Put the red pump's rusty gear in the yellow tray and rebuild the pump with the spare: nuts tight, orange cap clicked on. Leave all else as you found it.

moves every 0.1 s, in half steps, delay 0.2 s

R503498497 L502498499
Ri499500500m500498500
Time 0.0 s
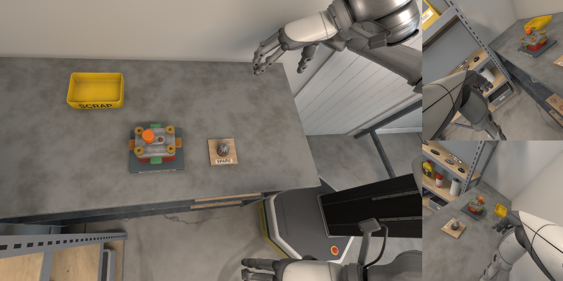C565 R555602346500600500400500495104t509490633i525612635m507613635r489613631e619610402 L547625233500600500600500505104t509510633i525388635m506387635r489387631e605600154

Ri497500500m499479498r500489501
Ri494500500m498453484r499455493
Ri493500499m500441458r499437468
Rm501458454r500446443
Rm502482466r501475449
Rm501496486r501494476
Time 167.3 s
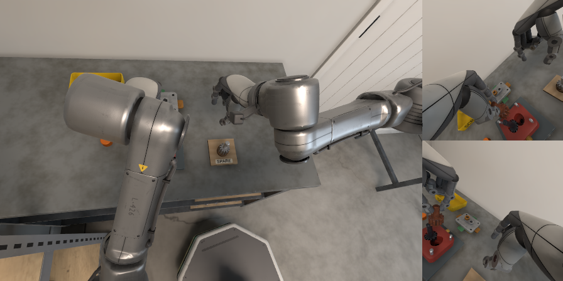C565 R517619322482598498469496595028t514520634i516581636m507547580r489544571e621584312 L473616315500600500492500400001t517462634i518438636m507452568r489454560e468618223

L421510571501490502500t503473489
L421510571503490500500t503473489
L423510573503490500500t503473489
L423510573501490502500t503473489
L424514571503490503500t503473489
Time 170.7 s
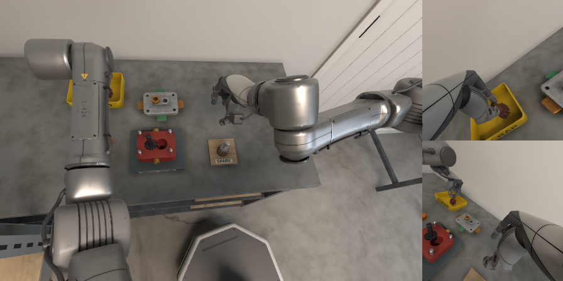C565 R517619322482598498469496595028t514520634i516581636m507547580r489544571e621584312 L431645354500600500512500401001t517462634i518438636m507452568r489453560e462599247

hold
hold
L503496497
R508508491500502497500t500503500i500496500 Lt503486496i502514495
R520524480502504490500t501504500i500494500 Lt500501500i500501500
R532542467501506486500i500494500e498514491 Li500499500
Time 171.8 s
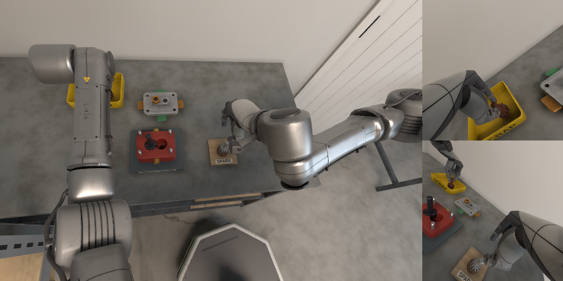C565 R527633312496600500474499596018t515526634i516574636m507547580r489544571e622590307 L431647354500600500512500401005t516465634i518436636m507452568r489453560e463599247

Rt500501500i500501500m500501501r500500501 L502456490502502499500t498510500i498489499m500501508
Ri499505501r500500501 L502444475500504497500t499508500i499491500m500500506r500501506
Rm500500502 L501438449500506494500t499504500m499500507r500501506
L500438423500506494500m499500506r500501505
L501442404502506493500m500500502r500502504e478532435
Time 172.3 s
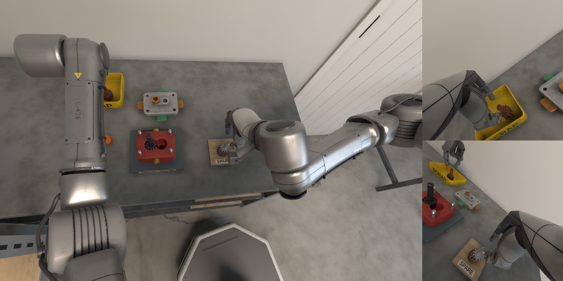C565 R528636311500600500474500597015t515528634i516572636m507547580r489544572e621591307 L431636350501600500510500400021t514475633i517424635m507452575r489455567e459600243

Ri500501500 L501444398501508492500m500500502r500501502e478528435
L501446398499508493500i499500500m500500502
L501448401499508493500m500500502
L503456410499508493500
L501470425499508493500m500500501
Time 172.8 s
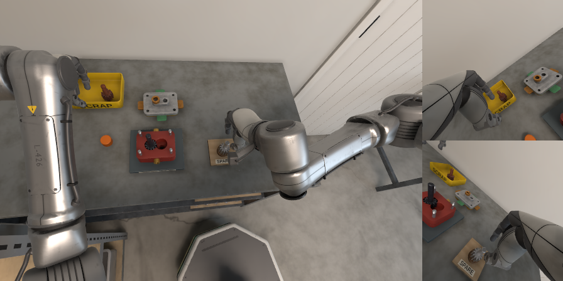C565 R528635310500600500474500597016t515528634i517573636m507547581r489544572e621591307 L431623325506600502504502400022t514476634i516423635m507453580r489457571e454608224

L501484449498506494500
L502494475
hold
hold
hold
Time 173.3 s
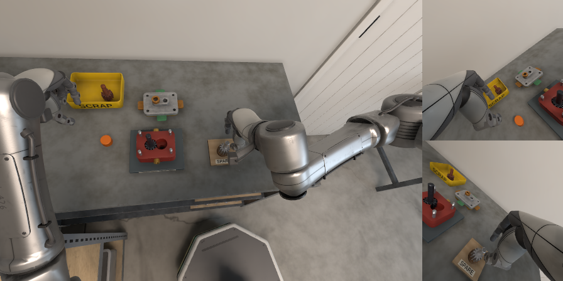C565 R528635310500600500474500597016t515528634i517573636m507547581r489544572e621591307 L431619314510600502500502400022t514476634i516423635m507453580r489457571e451610216

R502516496
R500532494
R502540496e501512492
R502536499500502500500e500508494
R502530499
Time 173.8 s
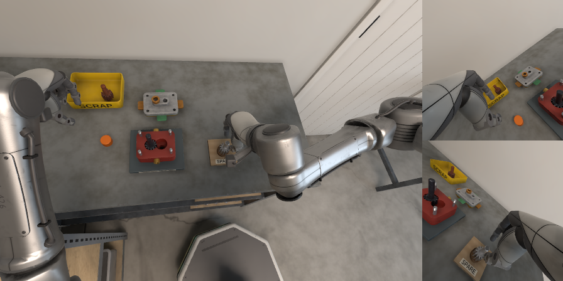C565 R528641310500600500474500597016t515528634i517573636m507547581r489544572e622594305 L431619314510599501500501400022t514476634i516423635m507453580r489457571e451610216

R503520497
R503510497
hold
hold
hold
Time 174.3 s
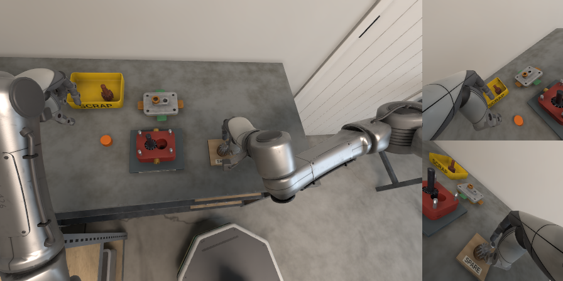C565 R528646310500600500475500597016t515528634i517573636m507547581r489544572e622595304 L431619314510599501500501400022t514476634i516423635m507453580r489457571e451610216

Rt501503500i500496500
Rt501504500i500495500
Ri500494500
Rt500503501i500494500
Rt500503501i500494500
Rt501504500i501494500
Rt501506500
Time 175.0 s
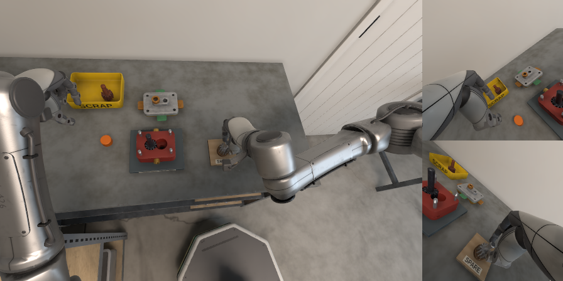C565 R528646310500600500475500597009t515532634i517566636m507547580r489544572e622595304 L431619314510599501500501400022t514476634i516423635m507453580r489457571e451610216

Rt501506500i500499500
Rt501505500
Rt501509497i502487496m500500499r500500499
Rt501518493i504476491m500500496r500500497
Rt503526488i506468485
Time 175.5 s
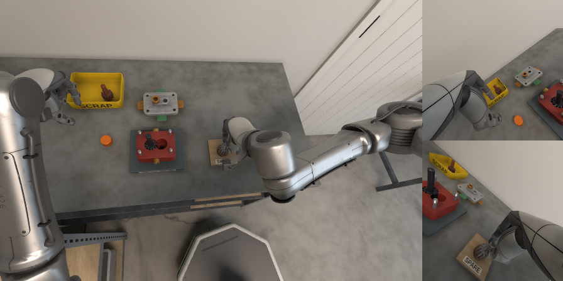C565 R528646310500600500475500597002t516537635i517564636m507547581r489544572e622595304 L431619314510599501500501400022t514476634i516423635m507453580r489457571e451610216

R502488499t503527488i506471486m500500497r500500497
R502472499t503529488i506471486m500500497r500500497
R490458498t503528488m500500497r500500497
R469452498t503528488m500500497r500500497
R439456497t503528488m500500497r500501497e434480512
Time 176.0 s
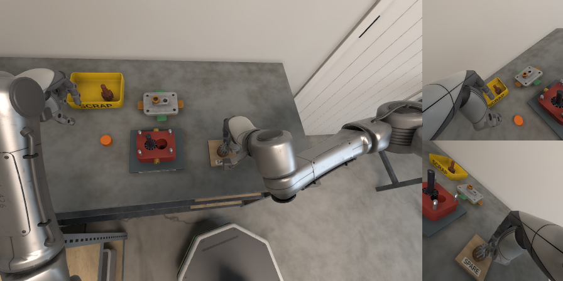C565 R528643310500600500475500597001t516537634i517561636m507547575r489544567e621594305 L431619314510599501500501400022t514476634i516423635m507453580r489457571e451610216

R412462500t503528488m500500497r500501497e412478508
R398468499t503528488m500500497r500501497e397480500
R392470498t503528488m500500497r500501497e394480494
R394470497t503528488m500500497e396474490
R394470497t503528488m500501497r500501498e398472483
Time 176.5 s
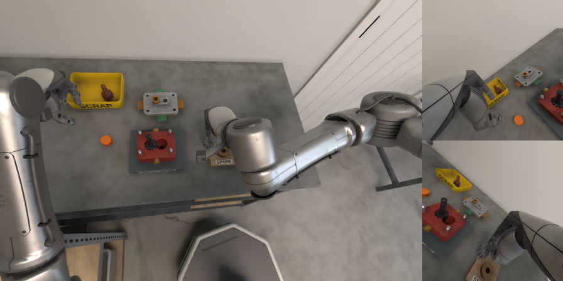C565 R508634310501600500475500597001t516538634i517561636m507548571r489545562e598589306 L431619314510599501500501400022t514476634i516423635m507453580r489457571e451610216

R400474497t503528488e404472478
R408482498t503528488e415472476
R433498500t503528488
R465516499t503528488
R492524499t502528488
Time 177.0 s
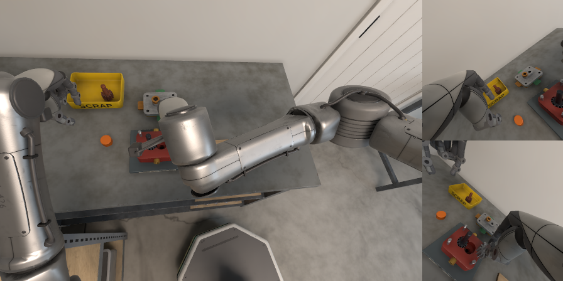C565 R482629310501600500475500597001t516538634i517561636m507549568r489546560e575583300 L431619314510599501500501400022t514476634i516423635m507453580r489457571e451610216

Rt502528488
Rt502528488
Rt502528488
Rt502528488
Rt502528488
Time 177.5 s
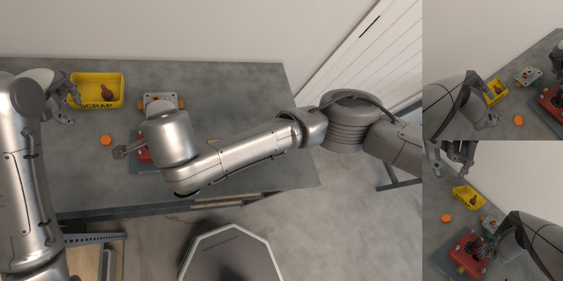C565 R479632310500600500475500597001t516538634i517561636m507549568r489546560e574584299 L431619314510599501500501400022t514476634i516423635m507453580r489457571e451610216

Rt502528488
Rt502528488
Rt502528488
Rt502528488
Rt502528488
R503504500t502528488
R503518503t502528488
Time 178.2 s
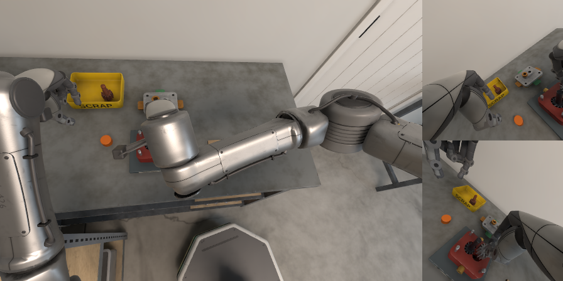C565 R479632310500600500475500597001t516538634i517561636m507549568r489546560e574584299 L431619314510599501500501400022t514476634i516423635m507453580r489457571e451610216

R503526503t502528488
R503526500t502528488
R503522497t502528488
R503518497t502528488
R504510499t502528488
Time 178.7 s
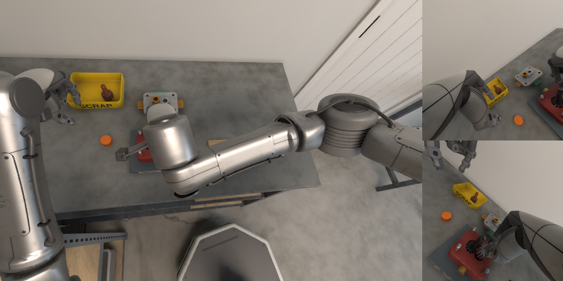C565 R479639310500600500475500597001t516538634i517561636m507549568r489546560e574586297 L431619314510599501500501400022t514476634i516423635m507453580r489457571e451610216

Rt502528488
Rt502528488
Rt502528488
Rt502528488
R502502499t502528488
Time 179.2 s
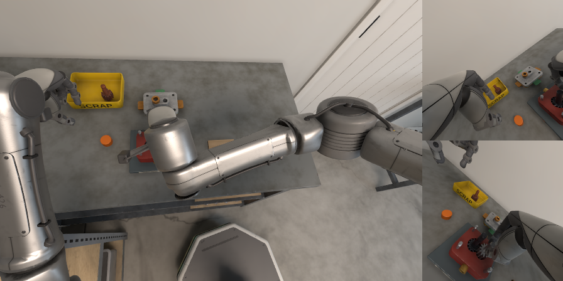C565 R479640310500600500475500597001t516538634i517561636m507549568r489546560e575587296 L431619314510599501500501400022t514476634i516423635m507453580r489457571e451610216

R502514499t502528488
R503520497t502528488
R504518499t502528488e497502497
R504512499t502528488e497498500
Rt502528488
Rt502528488
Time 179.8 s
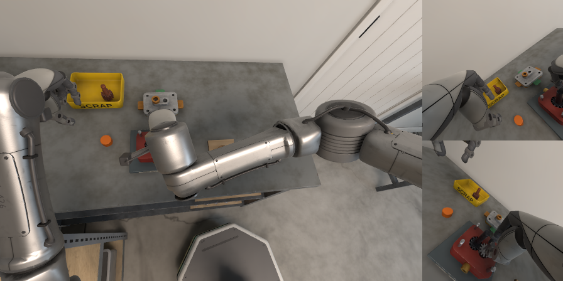C565 R479644310500600500475500597001t516537634i517561636m507549568r489546560e575588296 L431619314510599501500501400022t514476634i516423635m507453580r489457571e451610216

R502498499t501528488
Rt501528488
Rt501515495i503485494 Lt499505500i500496500
Rt500501500i500500501
Rt500499500i500501500
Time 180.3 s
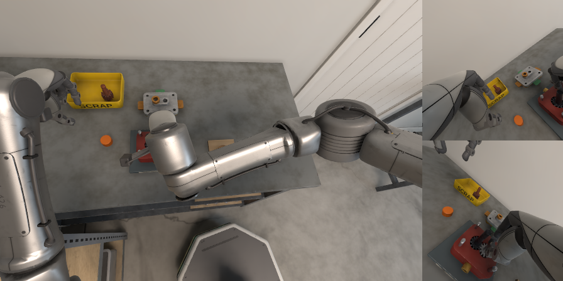C565 R479645310500600500475500597001t516537634i517561636m507549568r489546560e575588296 L431619314510599501500501400023t514476634i516422635m507453580r489457571e451610216

hold
Rt500500499i500500499
Rt500500499i500501499
Rt499497499i499505499m500500501r500500501
Rt499493500i499510500m500500502r500498505
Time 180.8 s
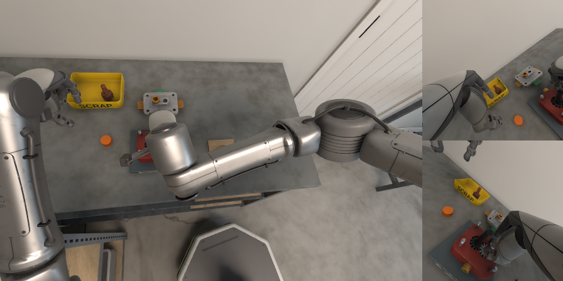C565 R479645310500600500475500597005t516534634i517563636m507549568r489546560e575588296 L431619314510599501500501400028t514480634i516419635m507453580r489457571e451610216

Rt498489500i499512500m500498507r500499507
Rt498489500i499512500m500499505r500499507
Rt499490500i500510500m500499507r500499506
Rt499495500m500500506r500499504
Rt500498500m500500506r500499503
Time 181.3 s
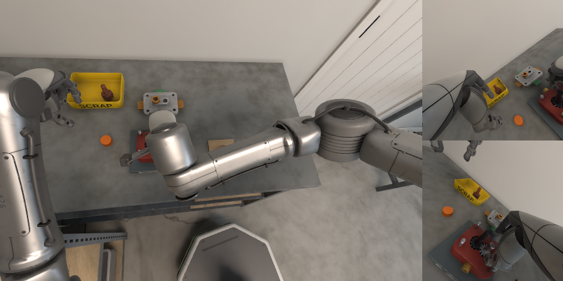C565 R479645310500600500475500597025t514522634i516578635m507547574r489544568e575588296 L431619314510599501500501400029t514480634i516419635m507453580r489457571e451610216

hold
L508504506500500497500
L517516520499498493500
L530532535501496489500
R503496500 L541544550501494489500
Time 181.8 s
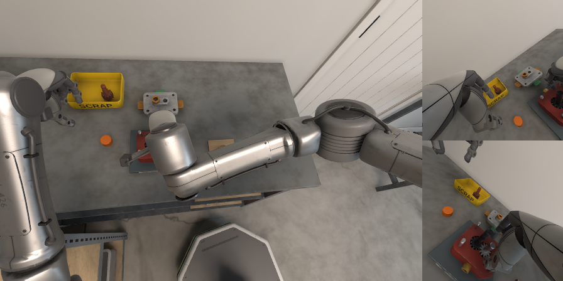C565 R479645310500600500475500597029t513519634i516581635m507547580r489543571e575588296 L432620316513599501500501400029t514480634i516419635m507453580r489457571e452610218

R504488499 L547552557501494489500
R504472499 L551556562501494486500
R504452499500502503500 L552558563501494486500
R503432497498502504500 L555558563502492487500
R510436518499502508500 L554560562502492487500
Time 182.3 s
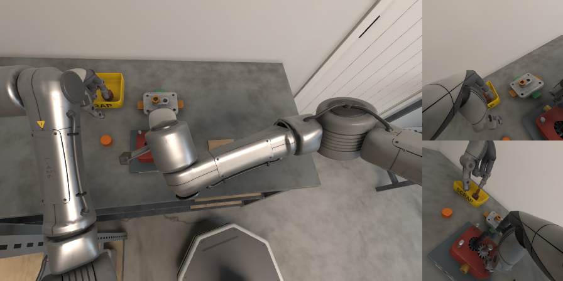C565 R479640310499600500476500597029t514519634i516581635m507547580r489543571e575587297 L444634331525597501505500400029t514480634i516419635m507453580r489457571e461612227

R521460551498504513500e536484532 L550556560502494487500
R533490583496506517500e553494533 L544550554501494489500
R537512600496508520500e563504527 L538540544501494489500
R540526603496508522500e565512520 L526526527501494492500
R540532601497508524500e561514516 L512508511
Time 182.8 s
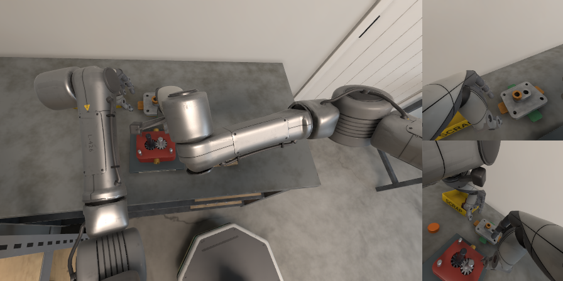C565 R484632325488599498480500598029t514519634i517581635m507547580r489543571e585585304 L456648345536593503511499401029t514480634i516419635m507453580r489457571e470611237

R539538596498508523500
R536550590497506521500 L500496497503500500500
R530558572497506521500
R521560545497508521500
R511546519499506517500 L503498497
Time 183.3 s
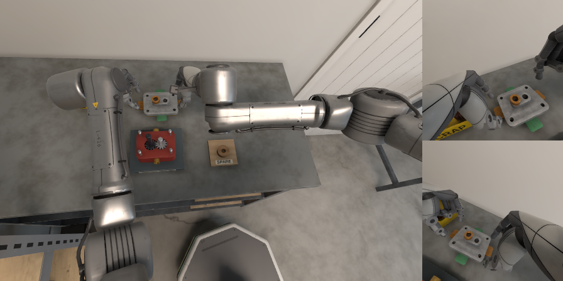C565 R491644349469595495486500599029t514520634i517581635m507547580r489543571e598590305 L457649347537593505512500401029t514480634i516419635m507453580r489457571e471611238

R505524503
hold
hold
hold
hold
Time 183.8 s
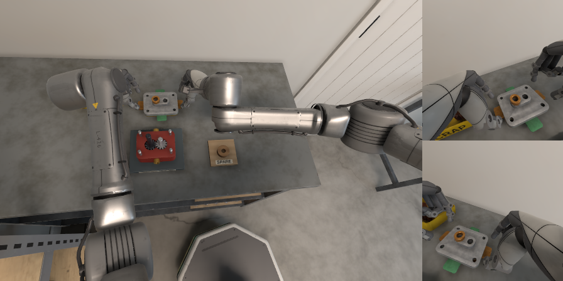C565 R492650352463593496488500599029t514520634i517581635m507547580r489543571e600594302 L457650347537593505512500401029t514480634i516419635m507453580r489457571e471611238

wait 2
R502518499500496500500 L503518497500496500500
R501538502500494500500e489504494 L503540495500494500500
R503546500e485508489 L505550493
R502540499e484508488 L503540497
R499526498e484508488 L504526499
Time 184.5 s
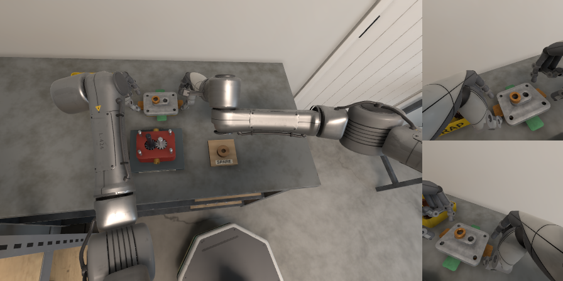C565 R492655352463593495486500599029t514520634i517581635m507547580r489543571e599595301 L457655347537593505514500401029t514480634i516419635m507453580r489457571e473612237

R496512498 L509512498
R496502495
hold
L503496500
hold
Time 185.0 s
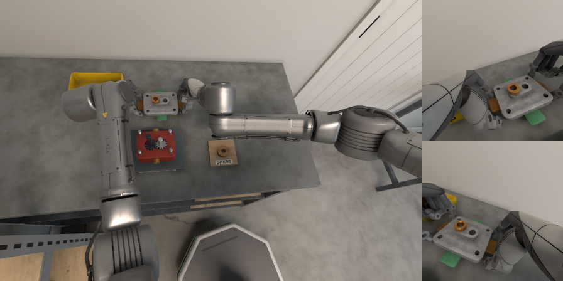C565 R491660352463593495486500599029t514520634i516582635m507547580r489543571e597597299 L458660347537593505515500401029t514480634i516419635m507453580r489457571e474613237

Rt500502500i500499500 Lt500499500i500501500
Rt501505500i500495500 Lt501495500i500505500
Rt501508500i500492500 Lt501492500i500508500
Rt502510501i500489500 Lt502490500i500511500
Rt501510501i500489500 Lt501490501i500510500
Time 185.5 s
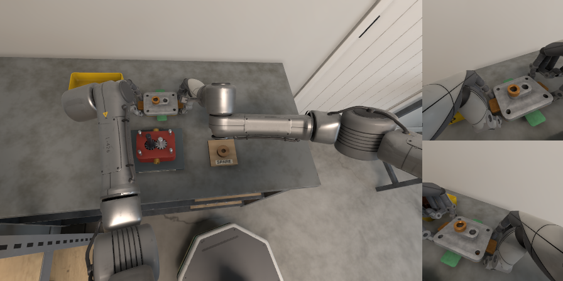C565 R491660352463593495486500599025t514522634i516579635m507547580r489543571e597597299 L458660347537593505515500401025t514478634i516421635m507453580r489457571e474613237

Rt500502499i501496499 Lt499501500i500503499
Rt500511496i502487496m500500497r500500498 Lt500490497i502512496m500500498r500500498
Rt501518494i503482494r500500497 Lt502477492i504524491m500500496r500500497
Rt501518495m500500496r500500497 Lt503467487i505531487r500500497
Rt501519495i502482495m500500497r500500497 Lt503468488m500500497r500500497
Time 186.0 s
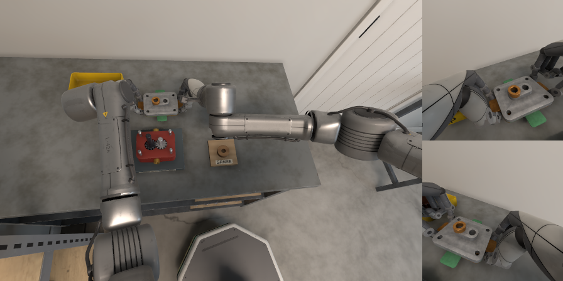C565 R491660352463593495486500599015t515528634i517572635m507547579r489543570e596597299 L458660347537593505515500401015t515472634i516429635m507453579r489457570e474613237

Rt501519495m500500497r500500497 Lt503467488i502532487m500500497r500500497
Rt502524493i503481494m500500497r500500497 L511496498500502500500t504469488i495534485m500500497r500500497
Rt503528491i504477492m500500497r500500497 Lt504468488m500500497r500499497
Rt503530490i505474490m500500497r500501497 Lt505470489i501529488m500500497r500499497
Rt503529490i505473490m500500497r500501497 Lt505468488i504530488m500500497r500499497
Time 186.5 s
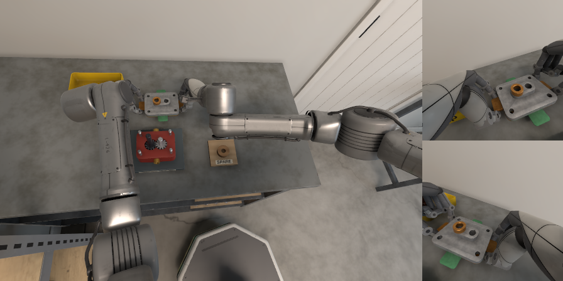C565 R491660352463593495486500599014t515529634i516571635m507548574r489543565e597597299 L458660347537593505515500401014t515471634i519429635m507453574r489457565e474613237

Rt502526492i503477492m500500497r500501497 L504496499t506467487i501532486m500500497r500499497
Rt503530489i503474490m500500497r500501498 Lt506467487i496533485m500500497
Rt503532488i504470488m500501497 Li504532487m500499497r500499499
Rt503530489i505472489r500502499
Rt502526491i502475490 Li506531487r500499499
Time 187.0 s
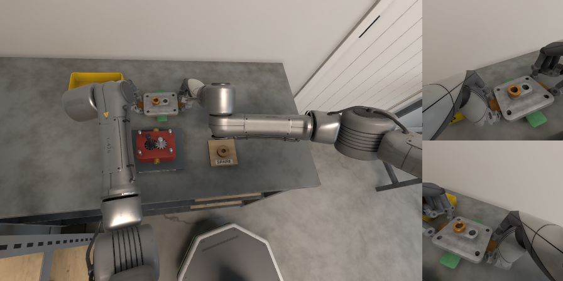C565 R491660352463593495486500599014t515529634i516571635m507548569r489545561e597597299 L458660347537593505515500401014t515471634i516429635m507453569r489455561e474613237

Rt503525492i496472489
Rt504529490i503470488
R504494499t504533487i505467486 L504494499
R502484499t504532487 L504484499
R496470493t505532488i498466485 L506472500
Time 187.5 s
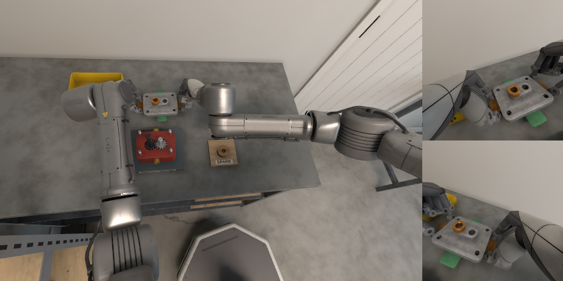C565 R492661352463593495486500599013t515531634i524572636m507549568r489547560e597597299 L458660347537593505515500401015t515471634i516430635m507452568r489454560e474613237

R500454494t505532488i504467486 L502456496
R502444487t505533487 L501444489
R500444476500502500500t505533487 L497444479500502500500
R497456463500504500500t505533487e500492506 L495456467
R491474453t505533487e493500498 L490474455500502500500
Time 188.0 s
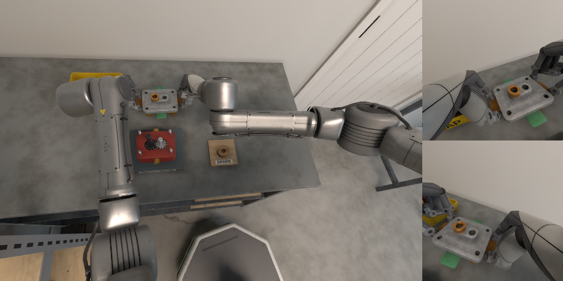C565 R491654351463593495485500599014t515530634i516571635m507549567r489547560e599595301 L458654346537593505515500401014t515471634i516430635m507452568r489454560e473613236

R491488447500502500500t505533487e492510491 L492488448500502500500e498516470
R497494442500502500500t505533487e495516486 L494494444500504500500
R502494445t505533487e499516487 L499494448
R506494452500502500500t505533487e501512489 L505494454
R507496462t505533487e501510492 L507496462
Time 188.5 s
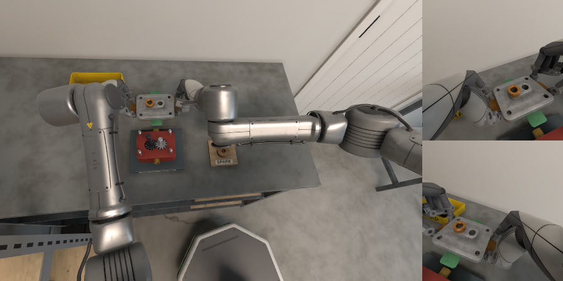C565 R489648338463593496488500599014t515530634i516571635m507549567r489547560e600597299 L456648334537593505512500401014t515471634i516430635m507452568r489454560e472618225

R505496475t505533487e499506496 L505494475
R505496485t505533487e499502498 L504496483
R504494489t505533487e499500498 L504494489
R504494489t505533487e499500498 L504494489
Rt505533487e497500500
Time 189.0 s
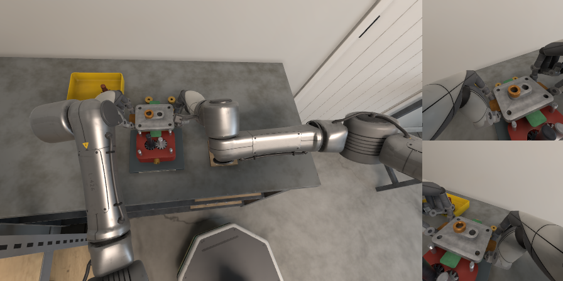C565 R489648331463593496488500599014t515530634i516571635m507549567r489547560e600599298 L456648327537593504511500401014t515471634i516430635m507452568r489454560e472620220

Rt505533487 Li505530488
Rt505533487 L503494497
R503494497t505533487
Rt505533487 Li497535484
Rt505533487i506468487
